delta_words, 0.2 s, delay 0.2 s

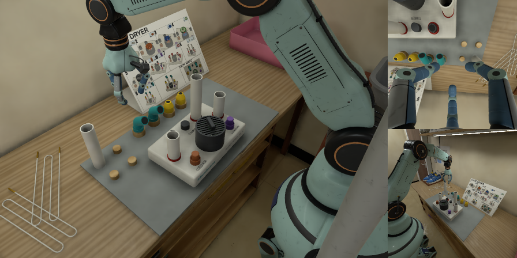R -188 497 657, 2 100 0, -92 2 -39, 58, tips 0 -36 146, 32 19 146, -32 19 146. Base. Camera 756, 0 70 71, 100 -1 0

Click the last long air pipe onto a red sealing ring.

R left 85 down 27 near 47 tipleft 1 open 1t500499500i500500500m500500500
